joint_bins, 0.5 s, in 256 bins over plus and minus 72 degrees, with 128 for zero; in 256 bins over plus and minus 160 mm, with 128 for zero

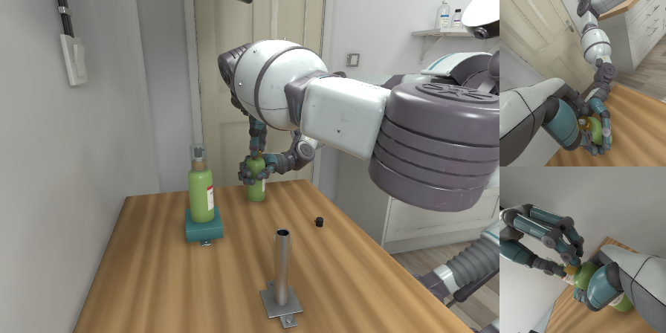R joints 127 77 -122 127 -60 -29 -134, 682 -197 87, 34 94 -5, 94 -35 -4, 6, tips 22 45 151, 30 76 153, 6 67 153. L joints 127 12 -81 86 111 -68 -35, 673 -235 157, 0 0 -100, 29 96 0, 38, tips 22 -26 153, 34 -84 155, 9 -85 154. Torso joints 285. Camera 818 545 390, -15 -93 -34, -99 16 -1

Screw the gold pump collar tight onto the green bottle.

128 128 128 128 128 128 128 0 128 128 128 128 128 128 128 127 128 135 134 119 142 111 145 173 85 128 124 128 127 129 128 128 130 128 128
